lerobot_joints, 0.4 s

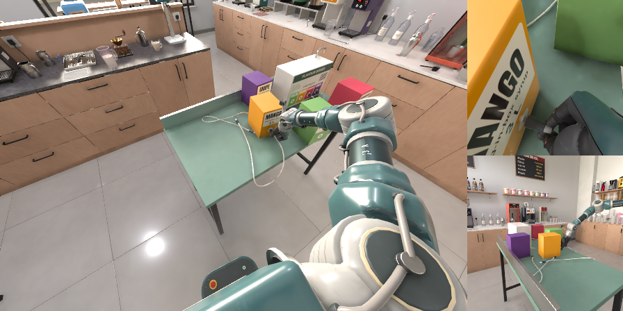R joints 83 56 -125 59 -86 33 -64, 616 -484 46, 45 45 -77, -2 -86 -51, 0, tips 9 53 119, 17 53 123, 6 45 63, -10 43 56, -22 42 51. Torso joints 832. Base. Camera 121 -39 686, 56 -24 -80, -40 -92 0
{"j1.pos": 82.7, "j2.pos": 56.5, "j3.pos": -125.5, "j4.pos": 59.3, "j5.pos": -85.8, "j6.pos": 32.7, "j7.pos": -64.4, "grip.pos": 0, "thumb_x.pos": 8.9, "thumb_y.pos": 52.7, "thumb_z.pos": 118.6, "index_x.pos": 17.0, "index_y.pos": 53.2, "index_z.pos": 123.5, "middle_x.pos": 6.1, "middle_y.pos": 45.0, "middle_z.pos": 62.7, "ring_x.pos": -10.0, "ring_y.pos": 42.8, "ring_z.pos": 55.9, "little_x.pos": -21.8, "little_y.pos": 41.7, "little_z.pos": 51.3, "t1.pos": 832.3, "forward.pos": 0.0, "left.pos": 0.0, "turn_left.pos": 0.0}

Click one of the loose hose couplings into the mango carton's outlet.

{"j1.pos": 82.4, "j2.pos": 53.9, "j3.pos": -123.1, "j4.pos": 59.5, "j5.pos": -91.6, "j6.pos": 35.5, "j7.pos": -54.5, "grip.pos": 0, "thumb_x.pos": 19.1, "thumb_y.pos": 74.8, "thumb_z.pos": 105.3, "index_x.pos": 23.0, "index_y.pos": 23.3, "index_z.pos": 104.9, "middle_x.pos": 6.1, "middle_y.pos": 44.8, "middle_z.pos": 63.0, "ring_x.pos": -10.4, "ring_y.pos": 42.3, "ring_z.pos": 56.1, "little_x.pos": -21.1, "little_y.pos": 40.8, "little_z.pos": 51.9, "t1.pos": 831.0, "forward.pos": 0.0, "left.pos": 0.0, "turn_left.pos": 0.0}
